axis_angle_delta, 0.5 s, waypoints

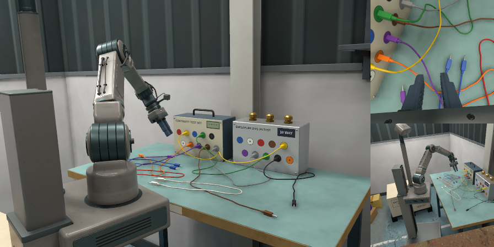R 526 346 147, 28 -41 -87, -83 -56 0, 24. Base. Camera -335 -818 450, 63 76 -18, 77 -64 -4

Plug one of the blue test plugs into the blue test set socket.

position: -2.9 -1.7 -6.5; rotation: -0.03 0.04 -1.00 10.4
base: 0.0 0.0 0.0
